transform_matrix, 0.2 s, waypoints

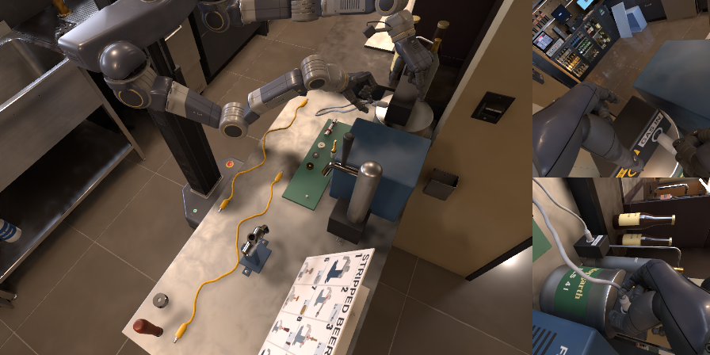R 667 125 223, 69 1 -72, -2 100 0, 14, tips 15 26 124, 15 68 125, 7 44 74, -10 40 66, -22 39 60. L 756 166 278, 10 -10 -99, -88 46 -13, 66, tips 15 9 124, 15 -102 125, 6 -43 74, -10 -40 66, -21 -39 60. Base. Camera 796 -612 893, -34 45 -83, 87 49 -9
right matrix: -0.723 -0.017 0.691 0.667 -0.009 1.000 0.015 0.125 -0.691 0.004 -0.723 0.223; gripper: 0.014; thumb: 0.015 0.026 0.124; index: 0.015 0.068 0.125; middle: 0.007 0.044 0.074; ring: -0.010 0.040 0.066; little: -0.022 0.039 0.060
left matrix: -0.473 -0.876 0.100 0.756 -0.881 0.464 -0.095 0.166 0.037 -0.133 -0.990 0.278; gripper: 0.066; thumb: 0.015 0.009 0.124; index: 0.015 -0.102 0.125; middle: 0.006 -0.043 0.074; ring: -0.010 -0.040 0.066; little: -0.021 -0.039 0.060
base: 0.000 0.000 0.000

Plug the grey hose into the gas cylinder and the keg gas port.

right matrix: -0.721 -0.008 0.693 0.670 -0.005 1.000 0.006 0.124 -0.693 0.000 -0.721 0.221; gripper: 0.015; index: 0.014 0.069 0.126; middle: 0.006 0.044 0.074; ring: -0.010 0.040 0.065; little: -0.021 0.039 0.060
left matrix: -0.462 -0.881 0.104 0.758 -0.886 0.454 -0.094 0.167 0.036 -0.136 -0.990 0.259; middle: 0.006 -0.043 0.073; little: -0.021 -0.039 0.059
